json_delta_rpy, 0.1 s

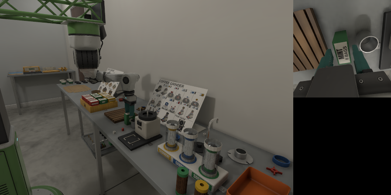R 577 12 79, 0 0 -100, -3 -100 0, 48. Base. Camera 75 -808 483, 59 75 -30, 79 -62 1

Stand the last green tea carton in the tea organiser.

{"arm": {"grip": 0.33}}
